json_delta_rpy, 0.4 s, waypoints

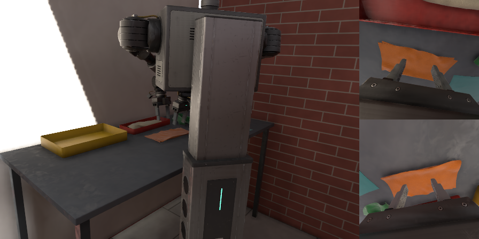R 439 -11 92, 17 11 -98, -53 85 0, 60. L 547 56 91, -17 -10 -98, 53 -85 0, 66. Base. Camera -856 340 448, 93 -26 -25, -25 -97 4

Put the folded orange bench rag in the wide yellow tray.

{"right": {"position": {"x": 4.2, "y": 4.0, "z": -72.3}, "rotation": {"roll": 1.4, "pitch": -2.0, "yaw": -0.6}, "grip": 0.63}, "left": {"position": {"x": -13.4, "y": -7.5, "z": -73.5}, "rotation": {"roll": 3.6, "pitch": -6.5, "yaw": -0.5}, "grip": 0.64}}
